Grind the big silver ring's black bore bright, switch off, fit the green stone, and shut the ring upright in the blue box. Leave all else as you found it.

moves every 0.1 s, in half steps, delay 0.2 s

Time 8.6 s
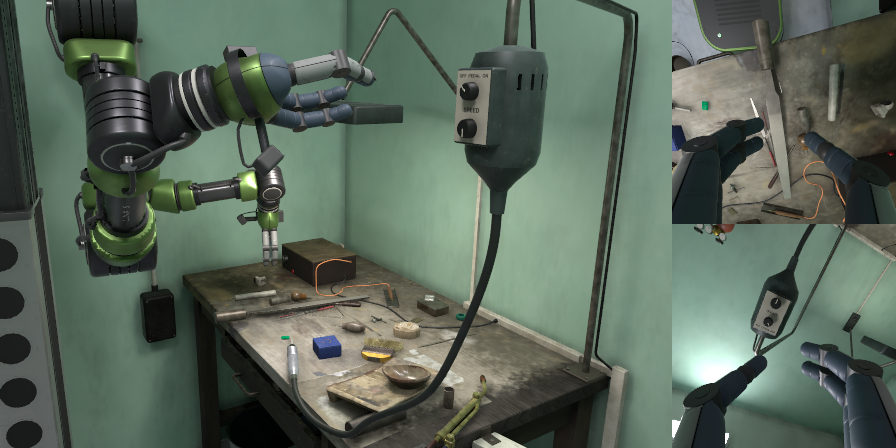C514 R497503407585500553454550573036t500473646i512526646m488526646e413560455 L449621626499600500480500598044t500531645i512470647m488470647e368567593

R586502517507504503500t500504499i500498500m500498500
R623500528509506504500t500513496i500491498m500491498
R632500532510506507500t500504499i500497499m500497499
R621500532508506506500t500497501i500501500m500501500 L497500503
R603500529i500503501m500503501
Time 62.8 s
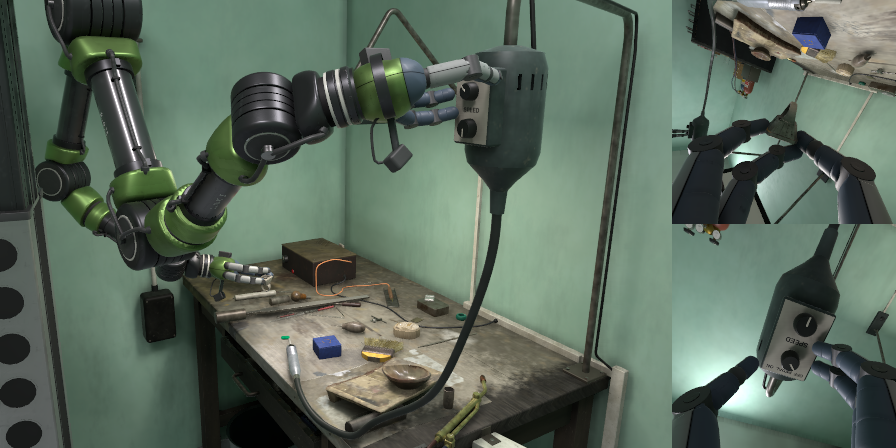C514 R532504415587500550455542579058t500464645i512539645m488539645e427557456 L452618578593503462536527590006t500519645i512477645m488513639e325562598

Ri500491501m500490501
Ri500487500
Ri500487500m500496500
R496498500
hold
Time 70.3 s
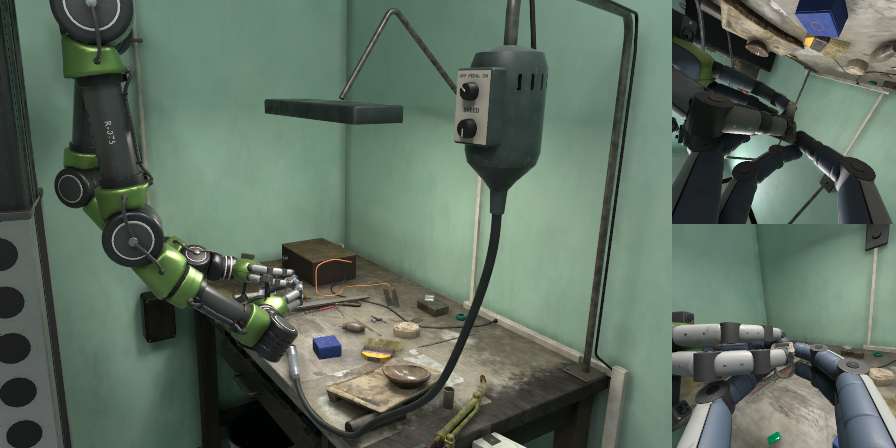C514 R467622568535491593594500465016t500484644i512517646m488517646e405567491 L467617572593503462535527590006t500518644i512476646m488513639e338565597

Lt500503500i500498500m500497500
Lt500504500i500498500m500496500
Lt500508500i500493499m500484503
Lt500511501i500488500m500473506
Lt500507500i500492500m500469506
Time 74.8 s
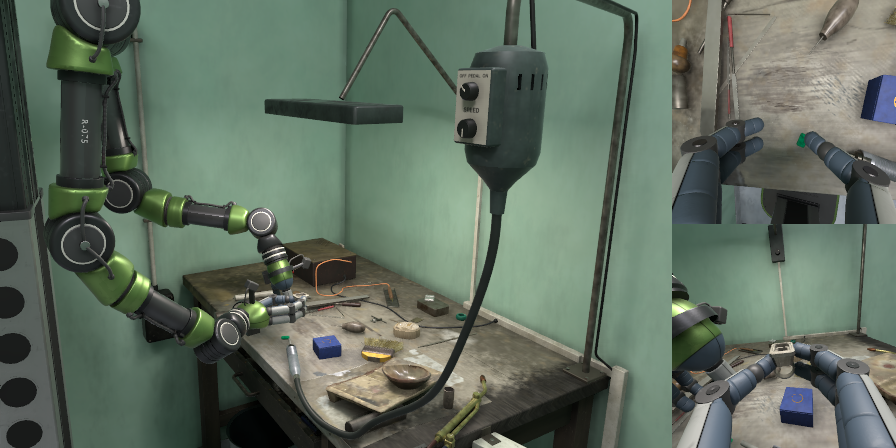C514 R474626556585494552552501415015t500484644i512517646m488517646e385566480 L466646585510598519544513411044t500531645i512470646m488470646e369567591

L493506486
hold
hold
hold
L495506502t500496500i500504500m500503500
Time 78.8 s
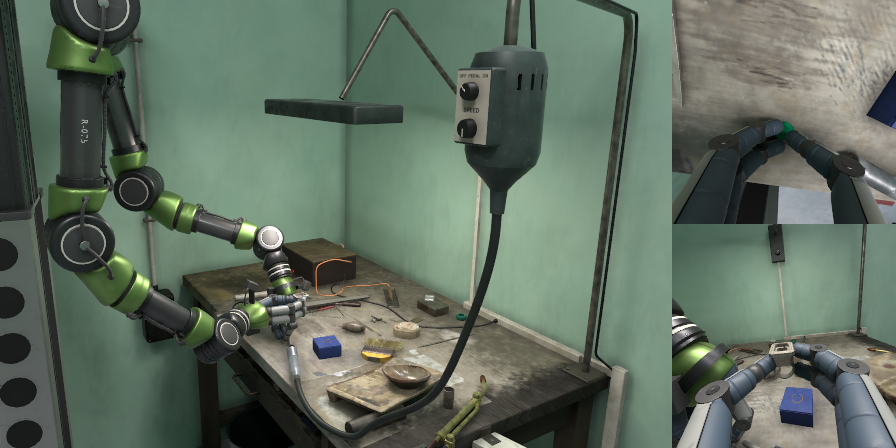C514 R474626556585494552552501415015t500484645i512516646m488516646e385566480 L463658581500600500557500418001t500510645i512490646m488495645e375566592

L498472499t500498499i500503499
L507452499500494500500t500497499i500503499m500501500
L523426497499484502500i500504499
L539406490499476502500t500496499m500502500
L546392485501472503500t500496498
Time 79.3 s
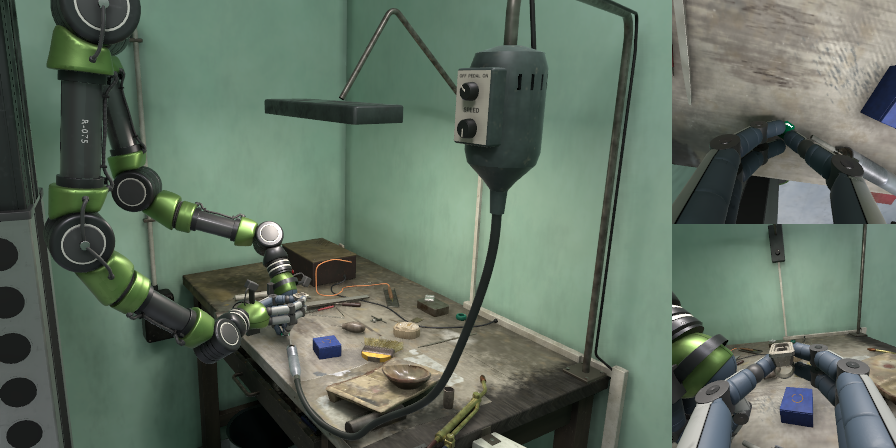C514 R474626556585494552552501415015t500484645i512516646m488516646e385566480 L464653581500600500559500419000t500508644i512493646m488496645e372566592

L546388478501470503500
L542388472502470501500
L537388464500470500500
L531388457499470497500
L527392446499470497500
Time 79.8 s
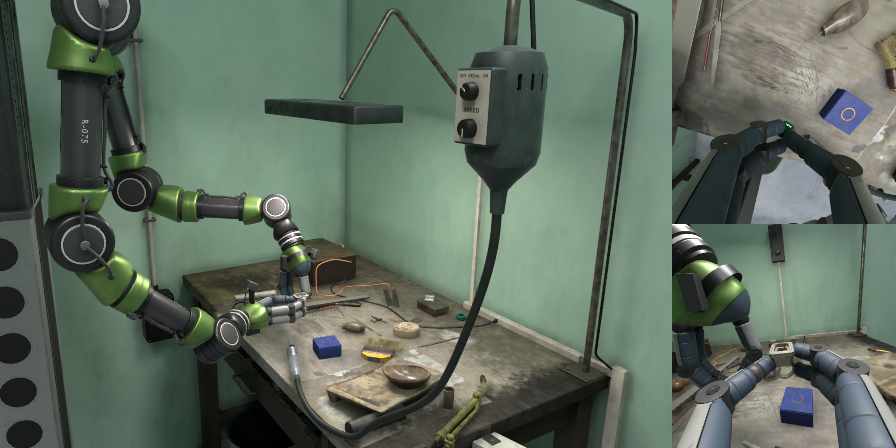C514 R474626556585494552552501415015t500484645i512516646m488516646e385566480 L472632577498600500573502432000t500508644i512492646m488497645e375566591

L520398437498470499500
L511414422497472501500
L501436407497472501500
L493460414497478501500
L493480440499486502500
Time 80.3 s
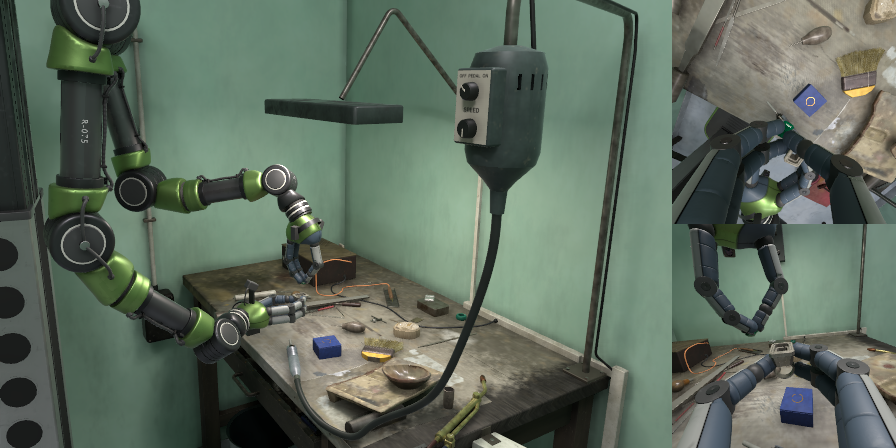C514 R474626556585494552552501415015t500484645i512516646m488516646e385566480 L477612565499600499585500448000t500508644i512492646m488497645e378565588

hold
hold
hold
hold
hold
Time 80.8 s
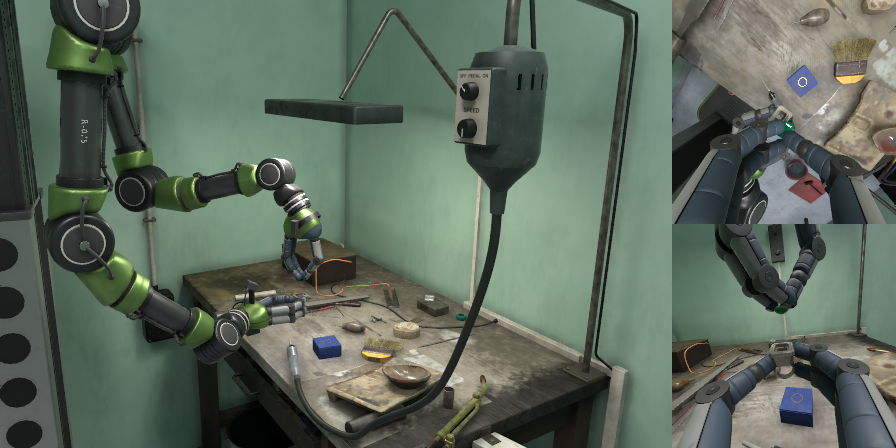C514 R474626556585494552552501415015t500484645i512516646m488516646e385566480 L477609556498600499589501455000t500507644i512492646m488497645e379565586

hold
L497498501
L495498502
hold
hold
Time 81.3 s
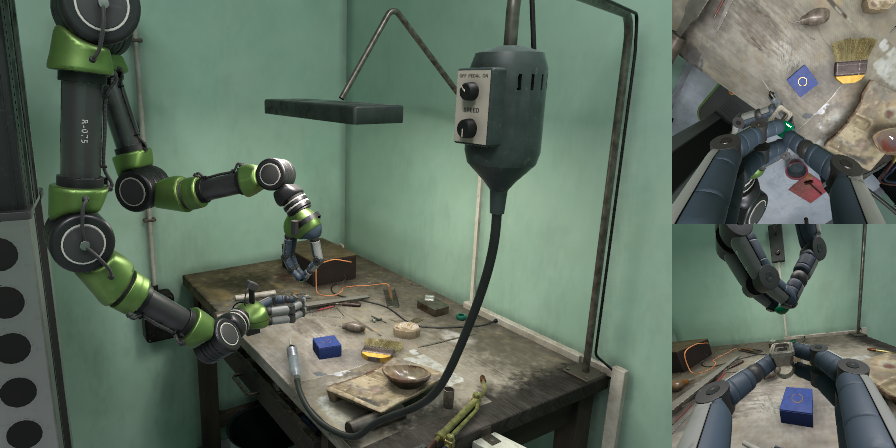C514 R474626556585494552552501415015t500484645i512516646m488516646e385566480 L477609556498600499589501455000t500507644i512492646m488497645e379565586

Rt500528487i500473485m500474486
hold
hold
L497514501495504507500
Rt500530485i500475488m500476489 L497530501490508513500
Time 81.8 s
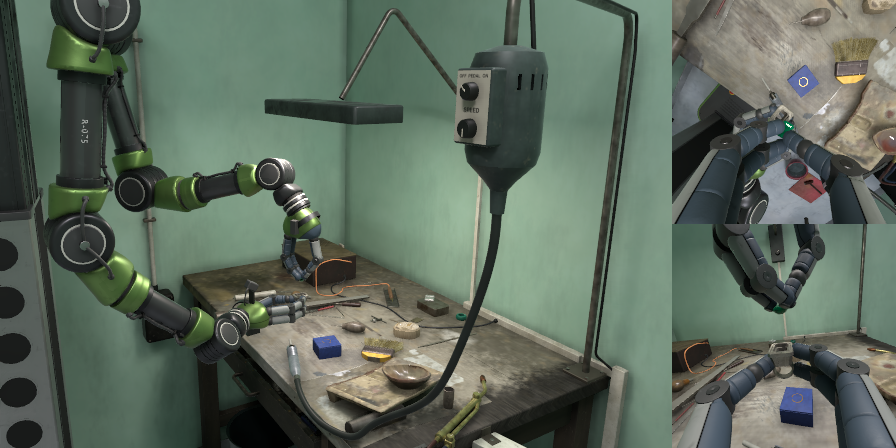C514 R474626556585494552552501415016t500482646i512515645m488515645e385566480 L476609556498600499589501455000t500507644i512492646m488497645e379565586

L497542503486510518500
L497542503484510517500
L497534503488508512500
L496524500
L496516500
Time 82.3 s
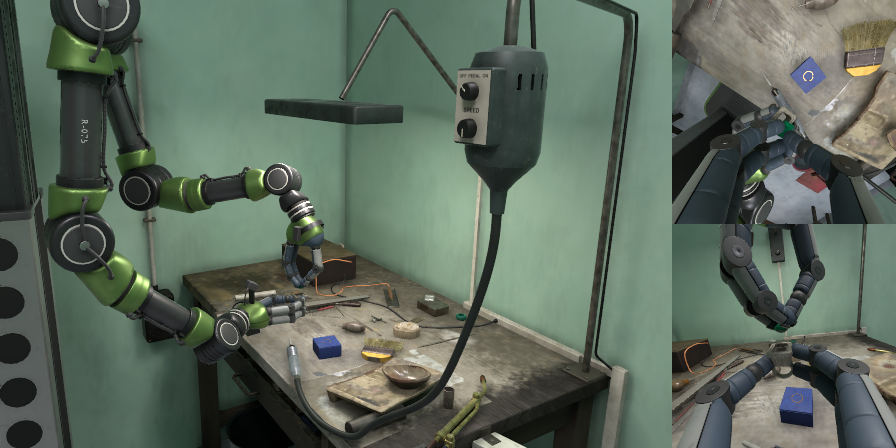C514 R474626556585494552552501415016t500482646i512515645m488515645e385566480 L476615556489599492586506450000t500507644i512492646m488497645e382564586

L496510498
Rt500531484 L498506499
hold
hold
hold
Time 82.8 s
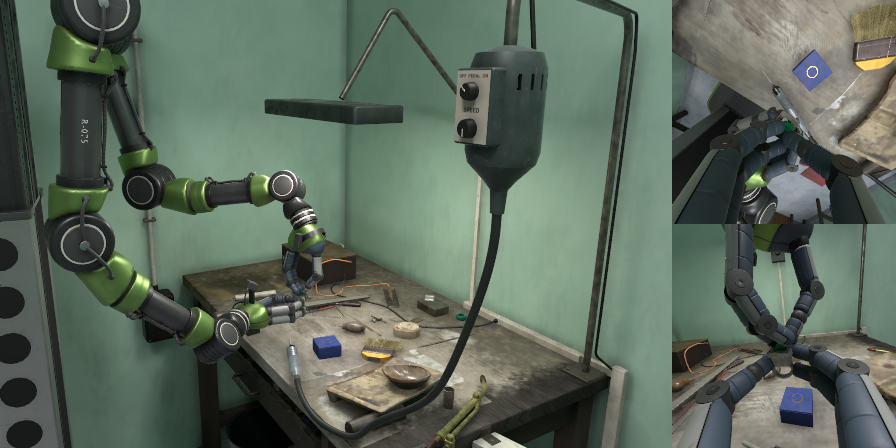C514 R474626556585494552552501415016t500482646i512515645m488515645e385566480 L475618556487599490585506448000t500507644i512492646m488497645e383564586

Lt500498499
Lt500505501i500497500m500493501
Lt500518502i500484500m500480502
Lt500526502i500480501m500473502
Lt500526502i500478501m500476501
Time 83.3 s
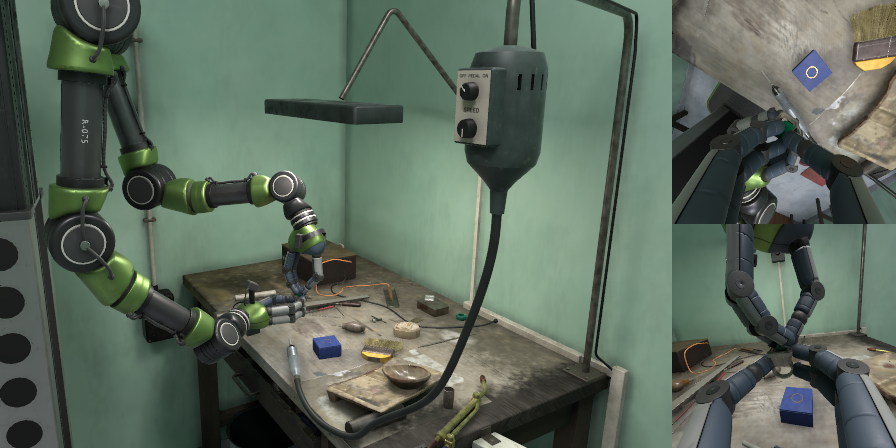C514 R474626556585494552552501415016t500482646i512515645m488515645e385566480 L476618556487599490585506448000t500509644i512491646m488493645e383564586

Lt500514500i500485500
hold
Lt500501500
Li500499500
L497496501
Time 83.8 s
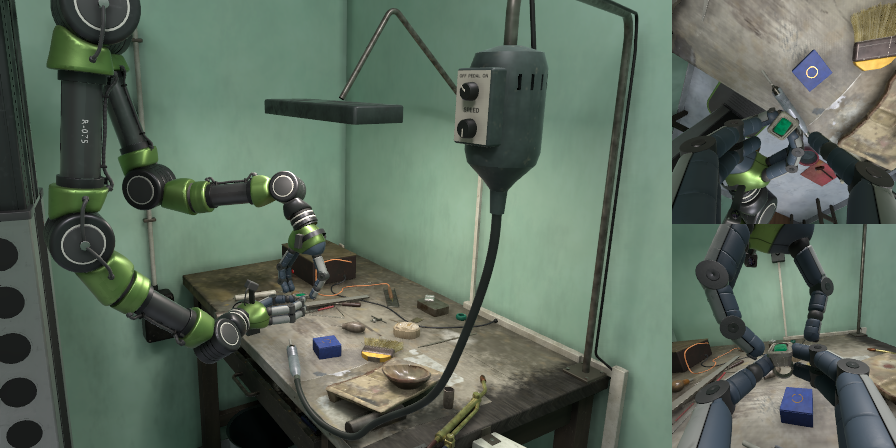C514 R474626556585494552552501415016t500482646i512515645m488515645e385566480 L476618556487599490585506449052t500535645i512466647m488466647e383564586

L497492501
L497486501
L496482500
L490482504504498500500
L483486508509498499500
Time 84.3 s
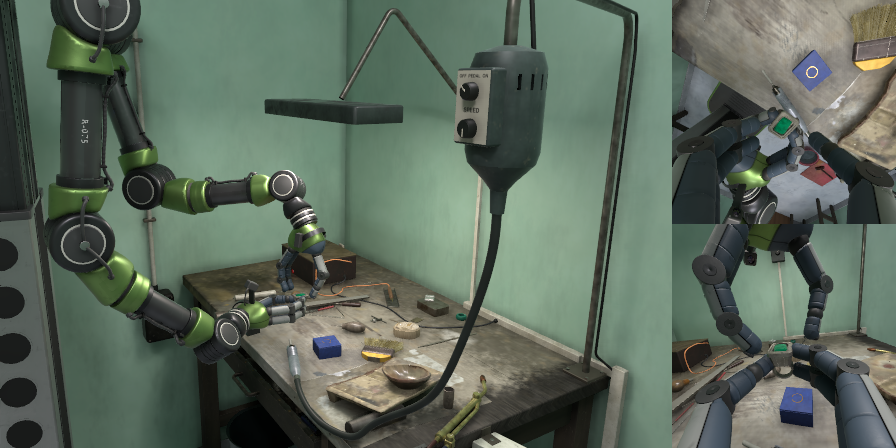C514 R474626556585494552552501415016t500482646i512515645m488515645e385566480 L476617556487599490585506449053t500536646i512466647m488466647e383564586

L477492512512498498500
L475494513513498499500
L474496515513496499500
L474496515513496499500
L474496515513496499500
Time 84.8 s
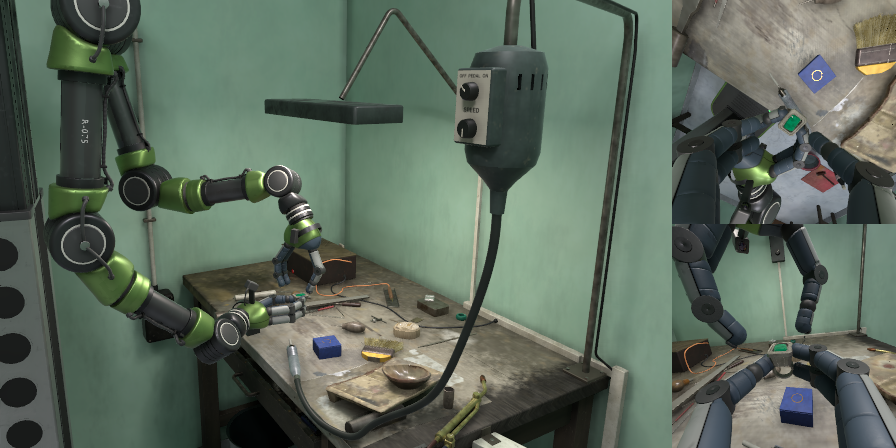C514 R474626556585494552552501415016t500482646i512515645m488515645e385566480 L472615558487599496586509450053t500536646i512466647m488466647e379565587

L475498513513498501500
L481504509
L489512506506500501500
L494518504
L497518501
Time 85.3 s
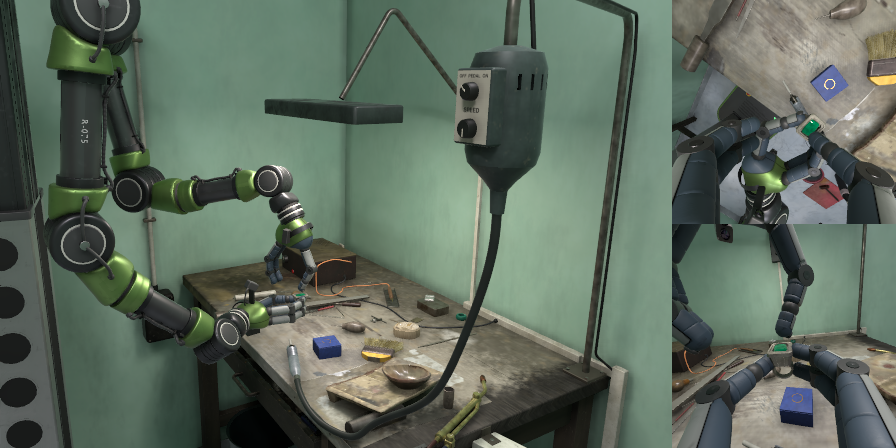C514 R474626556585494552552501415016t500482646i512515645m488515645e385566480 L468615561487599504587513453053t500536646i512466647m488466647e376566587

L498516499
Rt500532483i500476488m500477489 L496514498
L496514500
L496514500
hold
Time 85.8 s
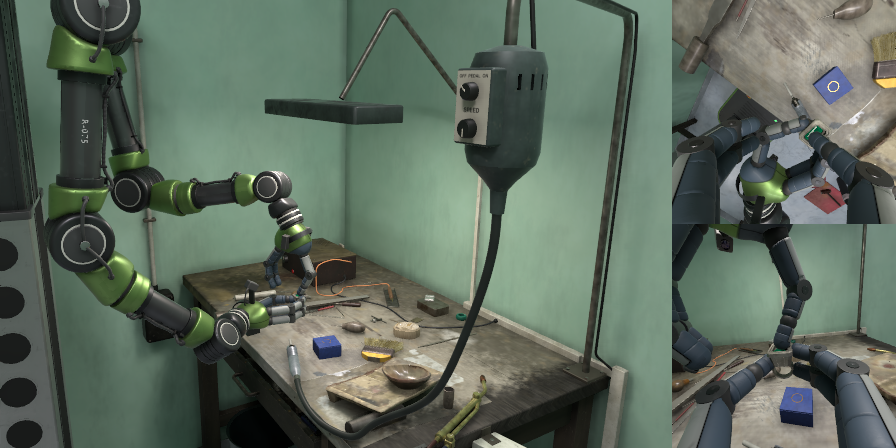C514 R474626556585495552552501415016t500482646i512515645m488515645e385566480 L468618561487599505587513453053t500536646i512466647m488466647e376566587

hold
hold
L495496502
L495484502
L496472500
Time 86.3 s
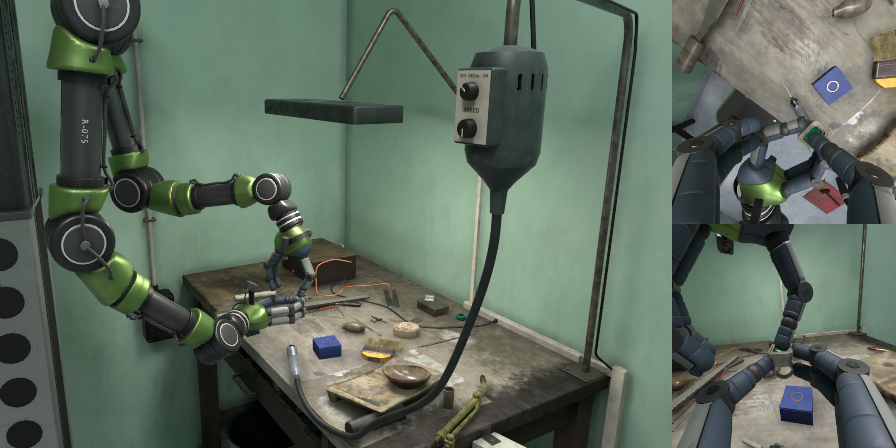C514 R473627556585495552552501415016t500483646i512515645m488515645e385566481 L468619561488599504587512453052t500535645i512466647m488466647e375566587

R497498501 L497464501499504502500
R495500507500486500500 L500468504498524499500
R495500513500472500500 L502478512496548498500
R496498520500460500500 L502490516497566497500
R495498522500456500500 L505494519495576496500
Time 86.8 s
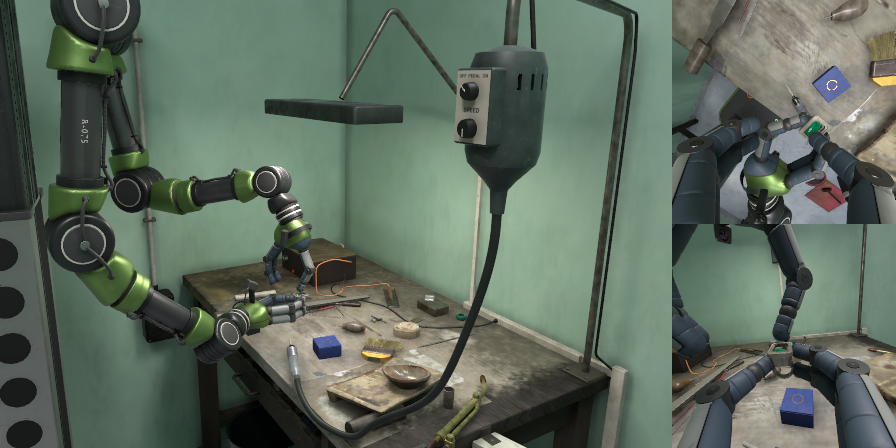C514 R473626556583494555555501416016t500483646i512515645m488515645e386567482 L468614561488599505584513448053t500536646i512466647m488466647e376566587

R496498524500454500500 L505496519493578495500
R492500523500452500500 L505494519493580497500
R495498522500452500500 L505494519493580497500
R495496522501452498500 L503494519495580496500
R497496523501454498500 L503496519495580496500
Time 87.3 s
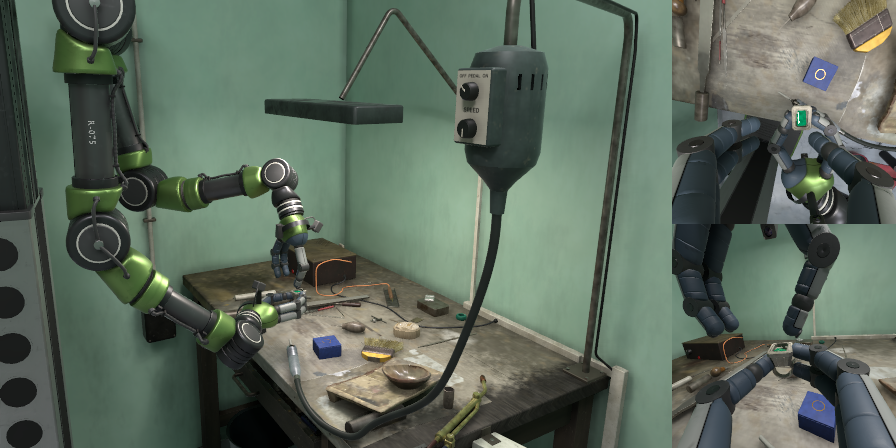C514 R472626561563494577577501437016t500483646i512515645m488515645e395568487 L469613565493600506547509412053t500536646i512466647m488466647e380565588

R496496524501454498500 L505494519493580495500
R496496524500454500500 L505496519493580497500
R496496524500454500500 L505494519494576498500
R497496516500466500500 L503496514496554498500
L499496506498532499500
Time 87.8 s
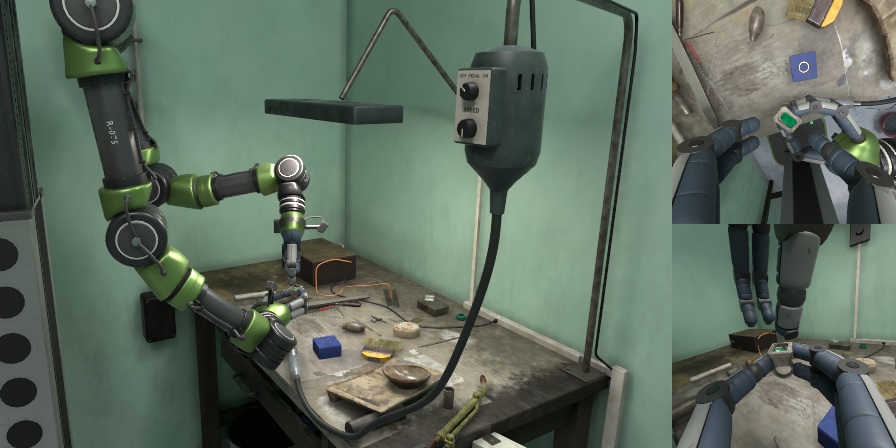C514 R471625566536493593593501464016t500483646i512515645m488515645e412566492 L470612569499600504495504400053t500536646i512466647m488466647e386563589

R497498503
hold
hold
hold
hold
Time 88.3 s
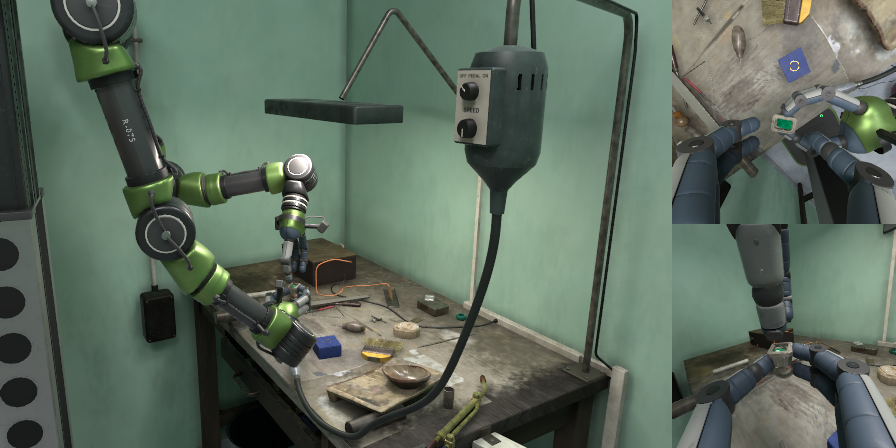C514 R471625568525493597597501475016t500483646i512515645m488515645e418565494 L471612570501600503475503403053t500536646i512466647m488466647e388562590

hold
L501500503
hold
hold
hold
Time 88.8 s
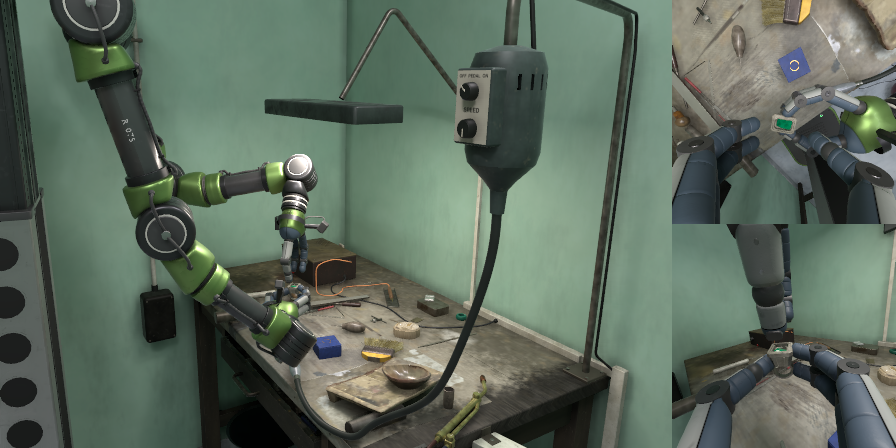C514 R471625568525493597597501475016t500483646i512515645m488515645e418565494 L471612570500600503476503403053t500536646i512466647m488466647e389562590

Rt500532482i500476489m500478490 L501500513505500498500
L504502526510500496500
L507504535513500495500
L508506538515500496500
L506512533512500497500
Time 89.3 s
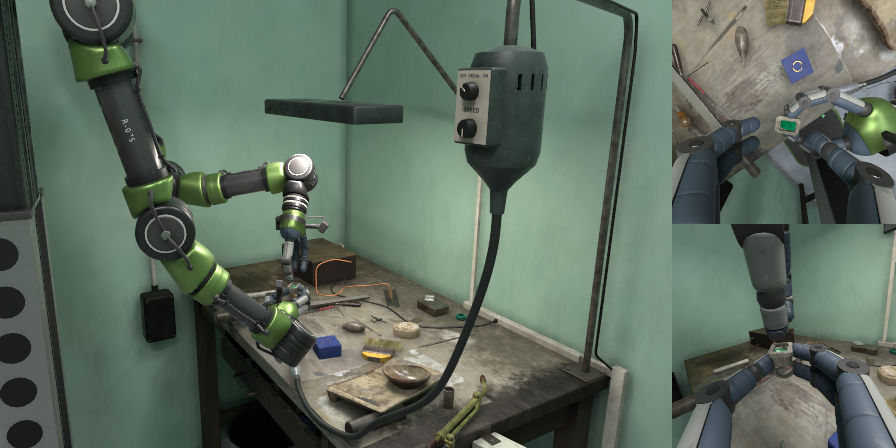C514 R471625568525493597597501475015t500483645i512516645m488516645e418565494 L471612572501600505476506403053t500536646i512466647m488466647e389562590

L504518526510500498500
L500516515
hold
hold
hold
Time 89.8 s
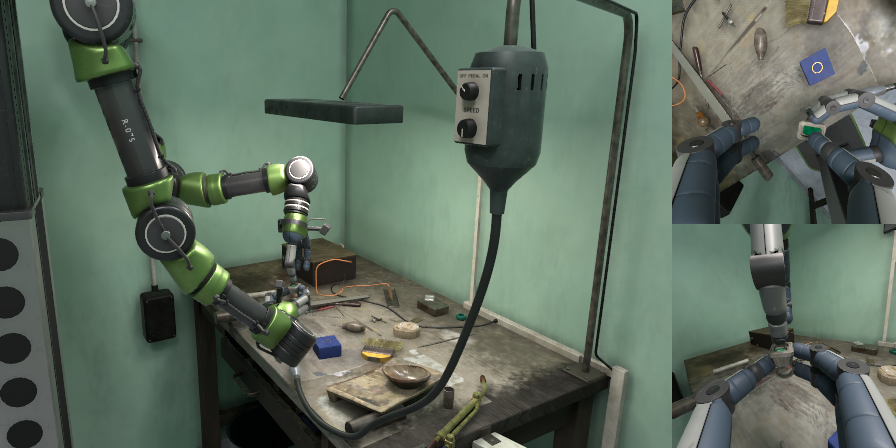C514 R471625568525493597597501475015t500483645i512516646m488516645e418565494 L473615578503599513476513404053t500536646i512466647m488466647e389562590

L498500499
hold
hold
L500502500
L499506502
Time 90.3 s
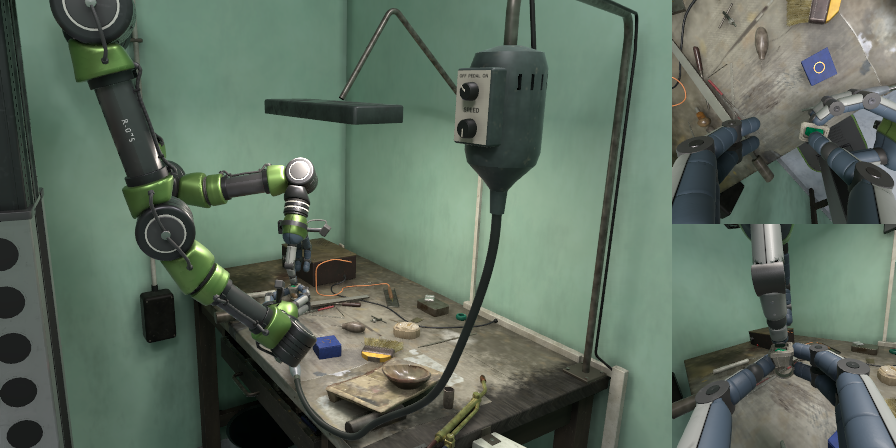C514 R471625568525493597597501475015t500483645i512516646m488516645e418565494 L473616578503599513476514404053t500536646i512466647m488466647e389562590

L499508502
L499508502
L499510502
L498512504
L498512504
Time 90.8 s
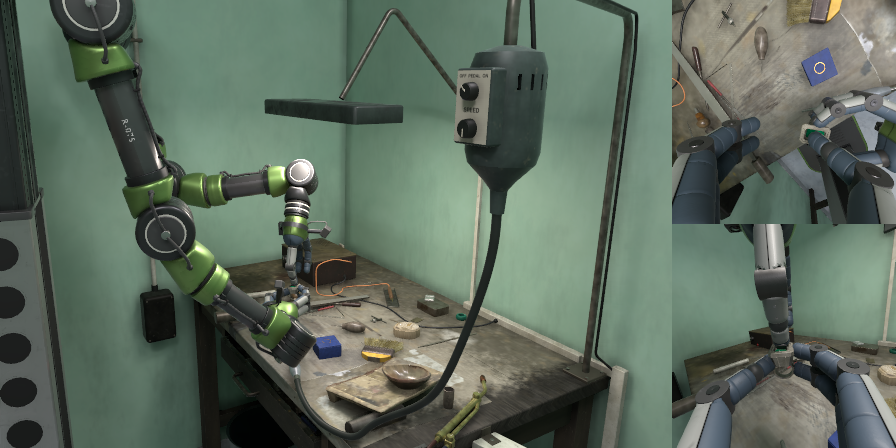C514 R471625568525493597597501475015t500484645i512516646m488516645e418565494 L473617579503599513476514404052t500535645i512466647m488466647e389562590

L497512503
hold
Lt500504501
hold
Lt500506501
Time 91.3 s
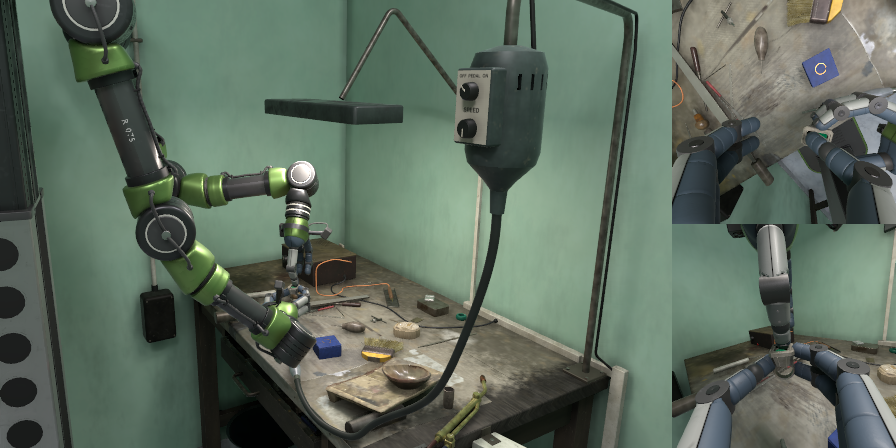C514 R471626568525493597597501475016t500484645i512516646m488516645e418565494 L474618579503599513476513404049t500532645i512466647m488466647e389562590

hold
L496506500t500507502
L494500499
Rt500530484i500474488m500476489 L493494497t500508502
L491490496t500508501
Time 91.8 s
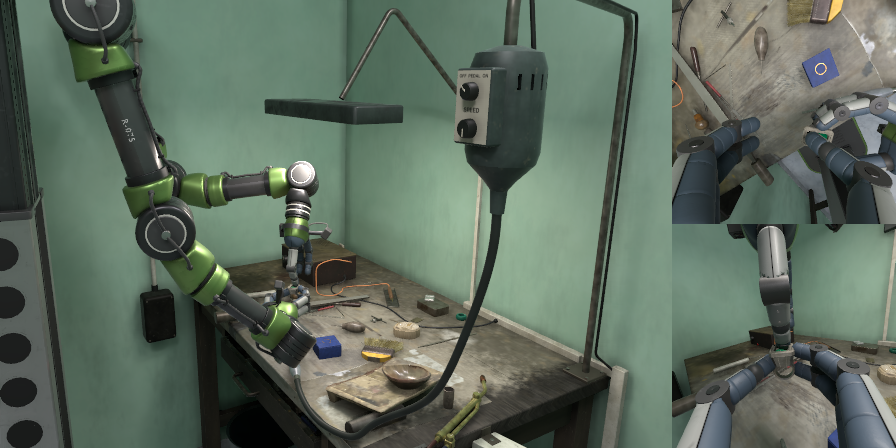C514 R471626568525493597597501475015t500484645i512517646m488516645e418565494 L474618579503599513476513404049t500532645i512466647m488466647e389562591

L490490493
L492494494
L493502497
L493508497t500504500
L494510499t500503500
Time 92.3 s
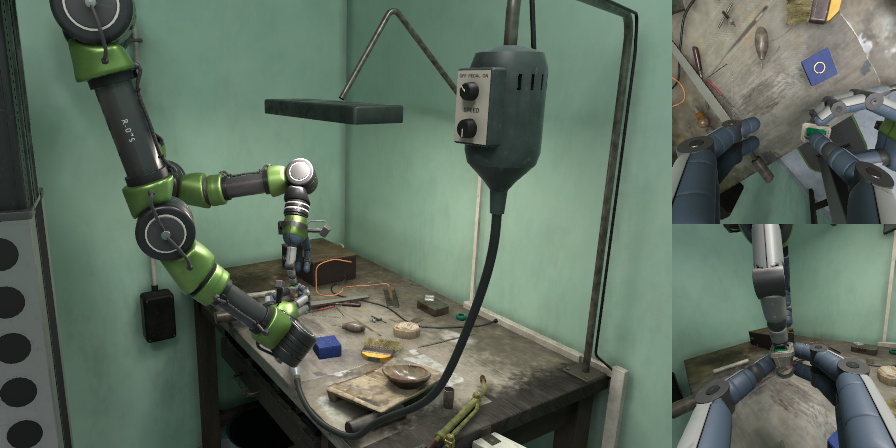C514 R471625568525493597597501475015t500484645i512516646m488516646e418565494 L473616578504599513476514404054t500537646i512466647m488466647e388562590

L494512499
L494514499t500502500
hold
hold
L494510499t500502501
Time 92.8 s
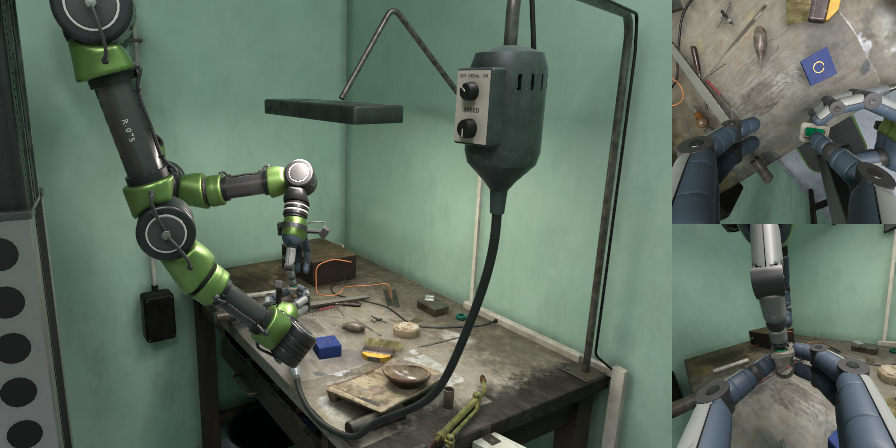C514 R471626568525493597597501475016t500484645i512516646m488516646e418565494 L472617578504599513476513404054t500537645i512466647m488466647e388563590

hold
Lt500502501
hold
L493510501
L493512501
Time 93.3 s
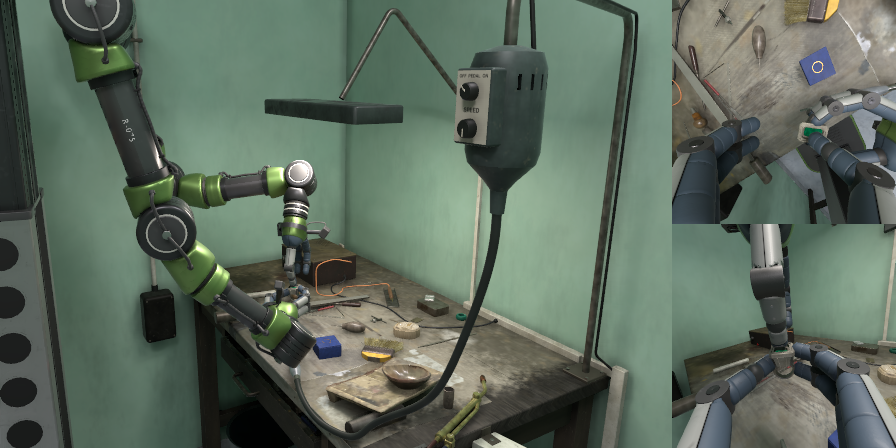C514 R471626568525493597597501475016t500484645i512516646m488516646e419565494 L472617578504599512476513404052t500535645i512466647m488466647e388563590

L492514503
L492516503
L492518503
Lt500503502
hold
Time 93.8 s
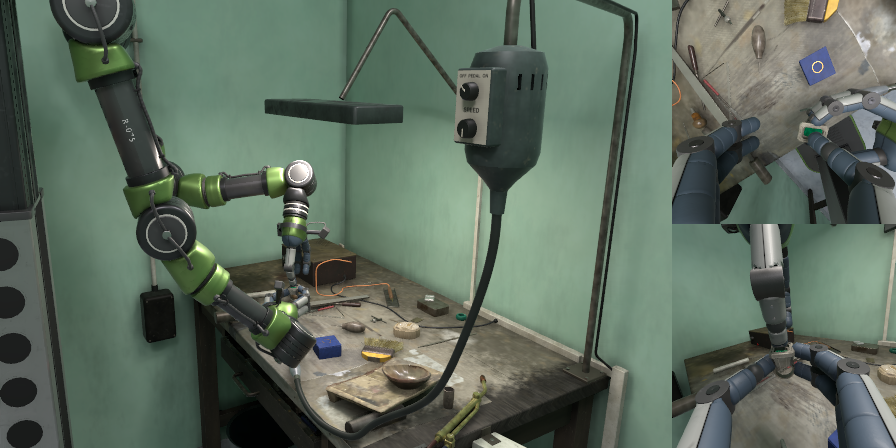C514 R470626568525493597597501475016t500484645i512516646m488516646e419565494 L472617578504599512476512404051t500534645i512466647m488466647e388563590

Lt500506502
Lt500508502
Lt500510502
L492510499t500511502
Ri500473487 L496506500t500512502
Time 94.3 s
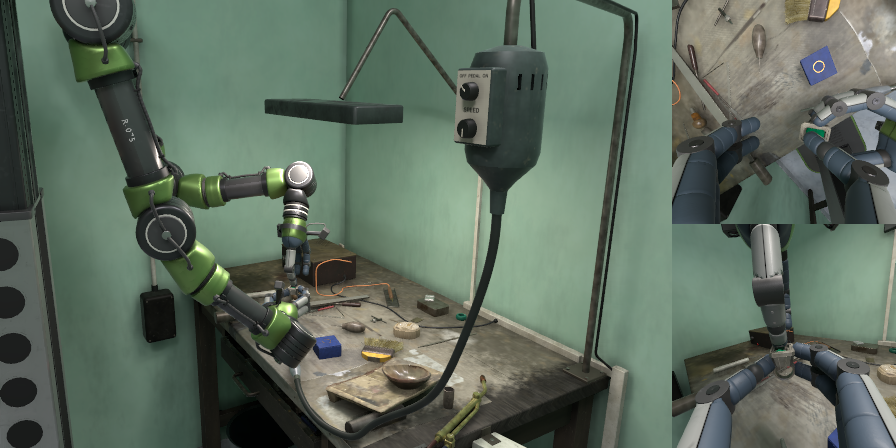C514 R470626568525493597597501475016t500484645i512517646m488516646e418565494 L472618578504599512476513404047t500530645i512466647m488466647e388563590

L497500501t500512502
L500494500t500513501
L500486500t500513501
L499478497t500513501
L495472496
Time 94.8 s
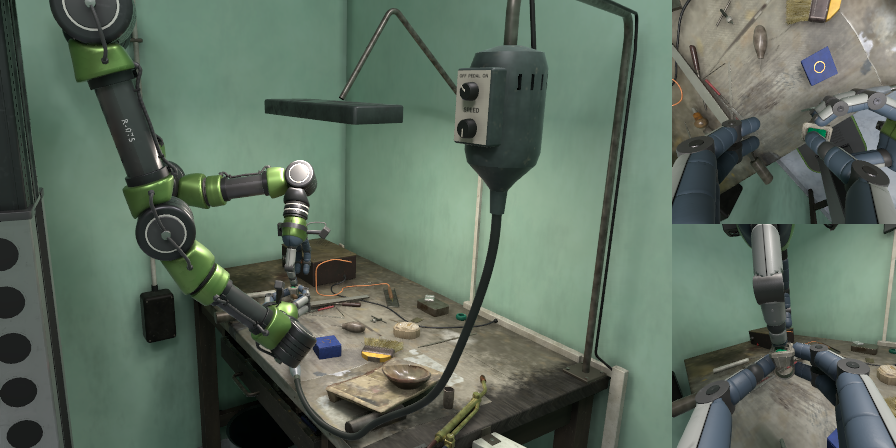C514 R471625568525493597597501475016t500484645i512517646m488516646e418565494 L473617579504599513476513404049t500533646i512466647m488466647e388562590

L495476496t500506500
Lt500496499
Lt500492499
Lt500492499
hold
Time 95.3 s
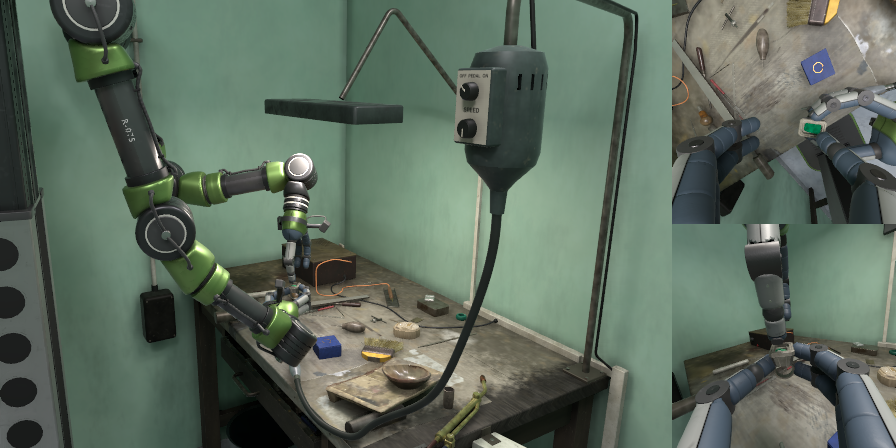C514 R471625568525493597597501475015t500484645i512517646m488516646e418565494 L472613578503599513476514404059t500542646i512466647m488466647e389562590

Lt500497500
hold
Lt500499500
L496498498
hold
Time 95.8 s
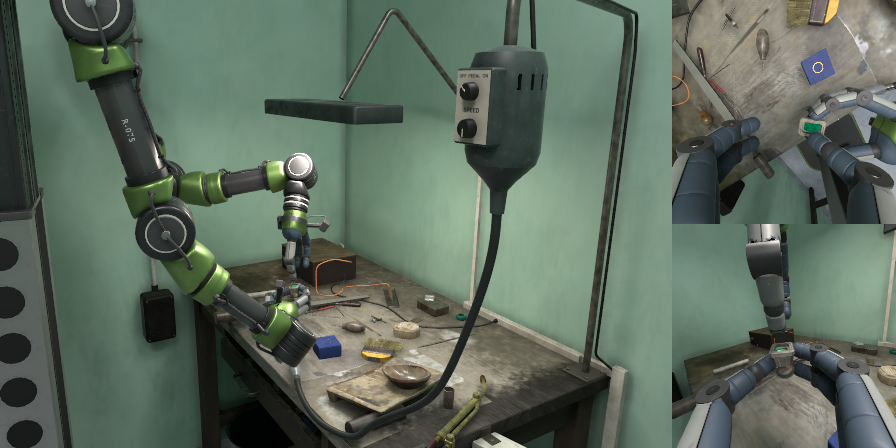C514 R471625568525493597597501475015t500484645i512517646m488516646e418565494 L473613578503599513476514404052t500535646i512466647m488466647e389562590

hold
hold
L494506498498492499500
L493514495497486501500
L493518495
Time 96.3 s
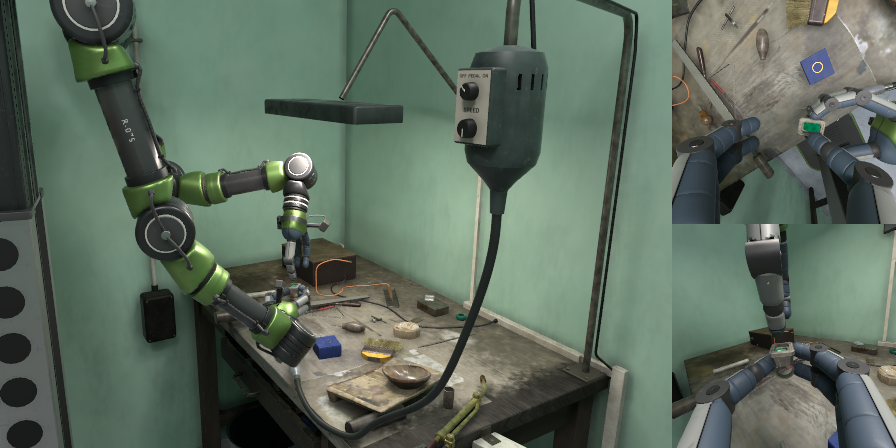C514 R471625568525493597597501475015t500484645i512517646m488516646e418565494 L472613578503599513476514404052t500535646i512466647m488466647e388562590

L493518495497492501500
L494514498
L494512498
L496510500
L496508500
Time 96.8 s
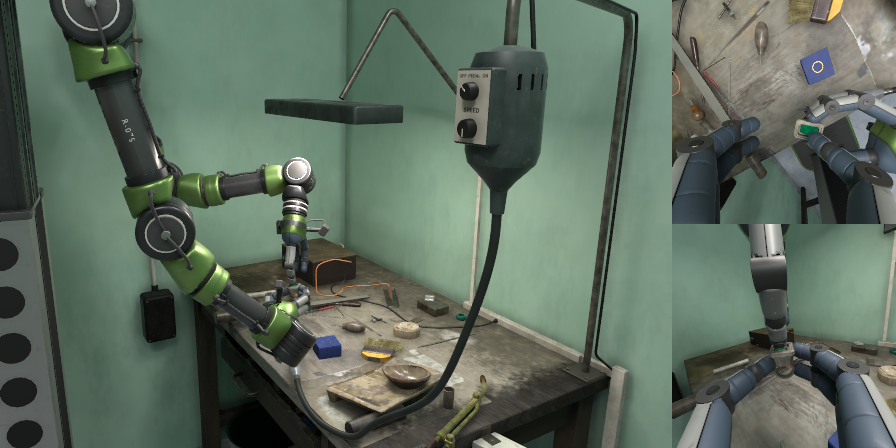C514 R471625568525493597597501475015t500484645i512517646m488516646e418565494 L472616577502599512482512402052t500535646i512466647m488466647e387563590

L496506500
hold
hold
L499496502
L501488503
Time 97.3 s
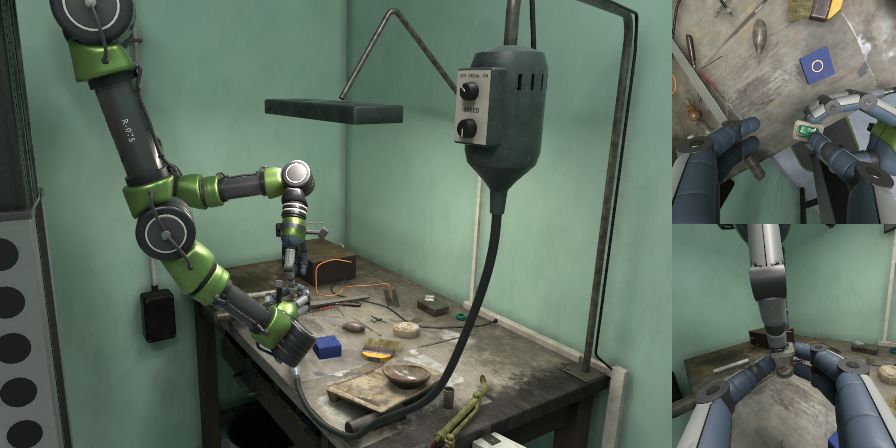C514 R471625568525493597597501475016t500484645i512517646m488516646e418565494 L471617577502599511482512402052t500535645i512466647m488466647e387563590

L502480505
R498498499 L504474506501500498500
R502496501501500492500t500529485i500473486 L504474506500502489500
R508492501503500484500 L501476503501504477500
R514486502504500471500 L499478502502506464500
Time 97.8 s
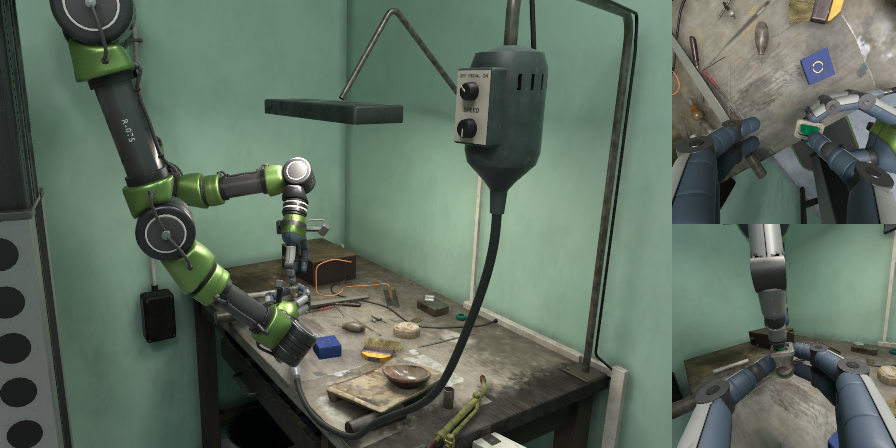C514 R471625568525493597597501475016t500484645i512517646m488516646e418565494 L472614578503599512482512402052t500535646i512466647m488466647e387563590

R519482502502502464500 L500476500503508453500
R523478501503502458500 L500474500501508446500
R525476502504502454500 L500472500501508442500
R526474500505502452500 L500474500500510439500
R526474500505502452500 L499474502501510437500
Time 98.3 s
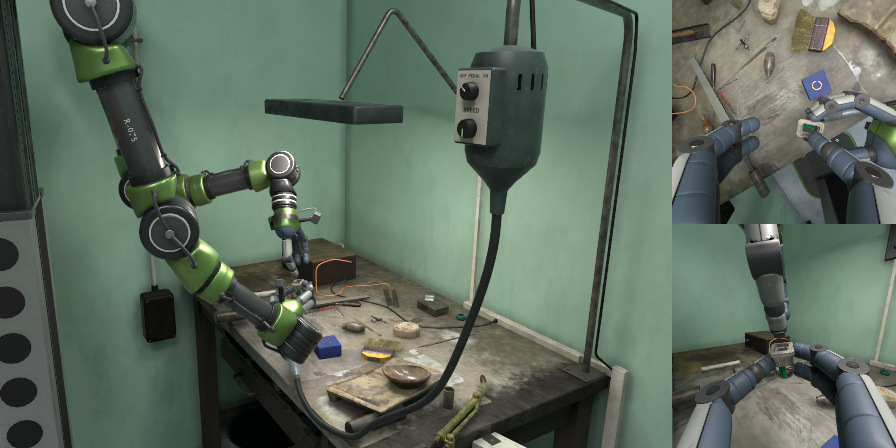C514 R474623568523487596595484475015t500484645i512516646m488516646e420565494 L473610578525596512482517403052t500535646i512466647m488466647e376566591

R524474499503502453500 L499478502502510440500
R523474501502502455500 L499478502501508442500
R523476501504502456500 L499482502503508442500
R523476501503502458500 L500484500502508444500
R523474501503500458500 L500486500502508444500
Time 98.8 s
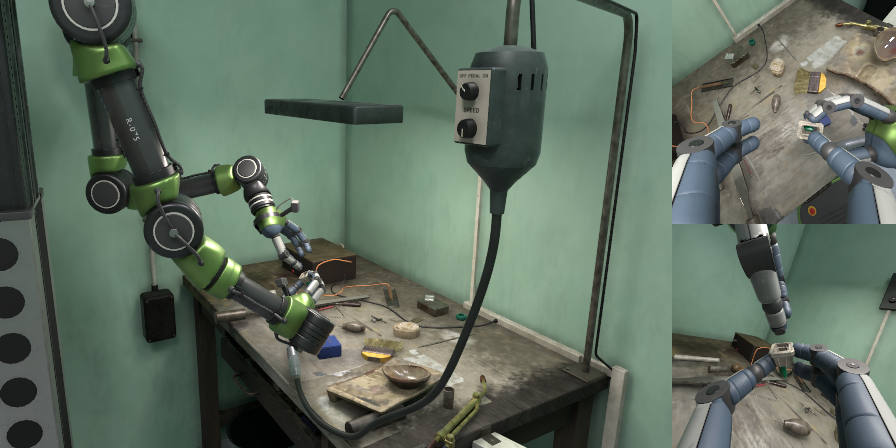C514 R479617568518476595584453473015t500484645i512516646m488516646e422564494 L475605578565575509485525404052t500535646i512466647m488466647e353568591

R522474500503500458500 L502488501500508444500
R522472500504500456500 L501490503500508444500
R519474502505502458500 L503490503500508444500
R521472502505502457500 L503492503502508444500
R519472502505502458500 L506492502502508444500
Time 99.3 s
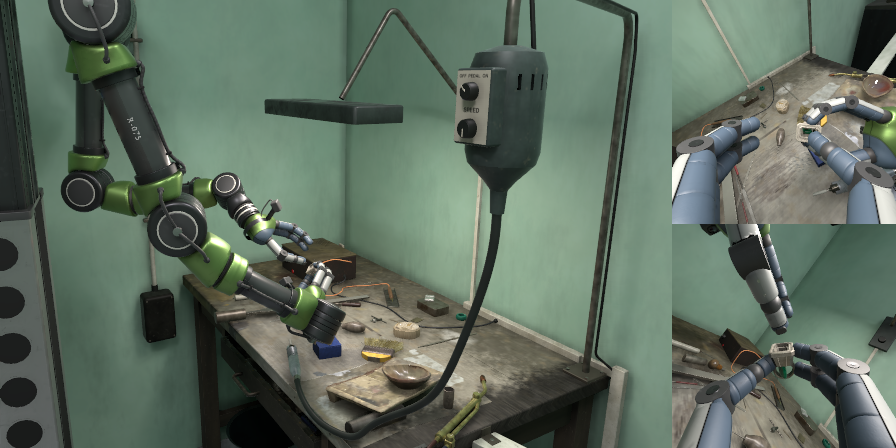C514 R484612569510470595566431471015t500484645i512516646m488516646e424564495 L476602578589545505490531405052t500535646i512466647m488466647e341566591

R522472500503502458500 L507494503502508444500
R520472500503502458500 L509494504502508444500
R520472500504502456500 L512494503502508444500
R518472499504502456500 L514492504502508444500
R518472499505502458500 L514492504502508444500
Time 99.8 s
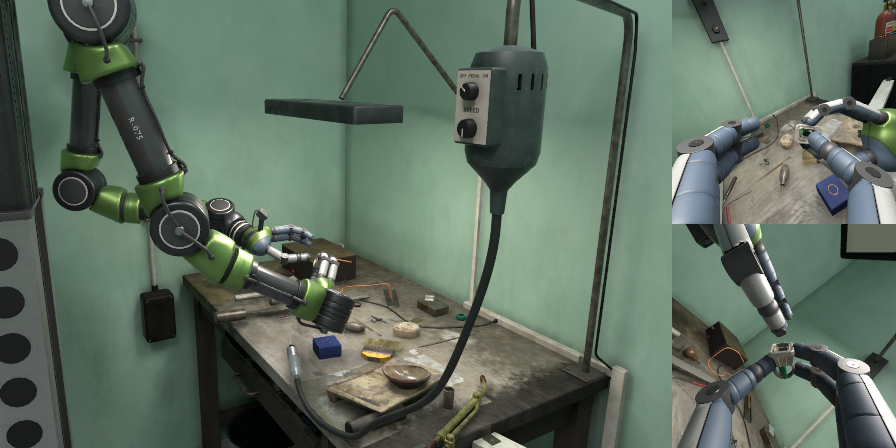C514 R488607569502465594544416468015t500484645i512516646m488516646e425563495 L478600578600509500496534406052t500535646i512466647m488466647e340566590

R515474500504502460500 L514492504503506447500
R515476500502502464500 L514492504501506451500
R513478501503500468500 L514492504502504455500
R508482501501500477500 L507492503501504468500
hold
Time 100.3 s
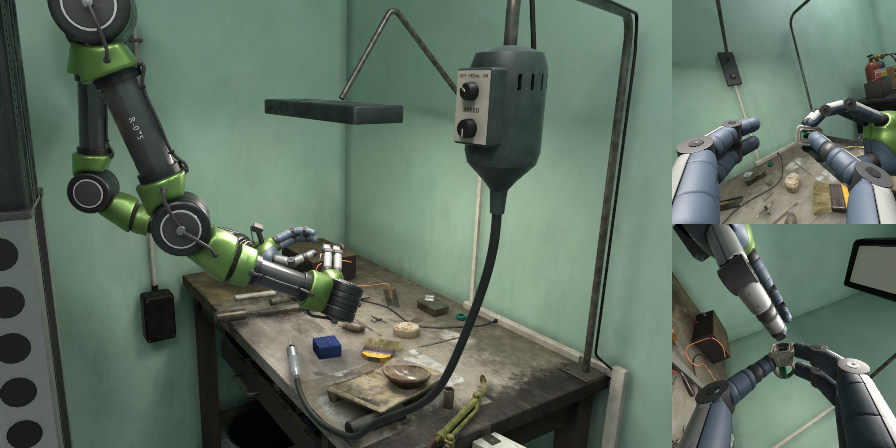C514 R492602569493464593518408466015t500484645i512516646m488516646e426563495 L481598578596474494504535406052t500535646i512466647m488466647e351567590

hold
R496498498
hold
hold
L487498499t500497499i500503499m500503499
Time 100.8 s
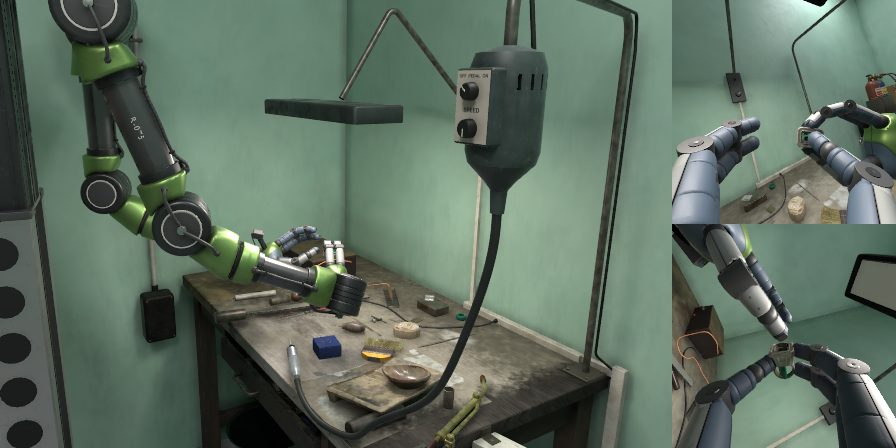C514 R492600569490464593511407465015t500484645i512516646m488516646e426563494 L482597579593464493507535406052t500535646i512466647m488466647e354568591

L475496498t500486497i500511498m500511498
L449490498t500496499i500503499m500503499
R497500501 L435488500498500504500t500485497i500512498m500512498
R492516508493506501500 L445506516492500518500t500504502i500498501m500498501
R488534517485514504500 L469530537482500536500
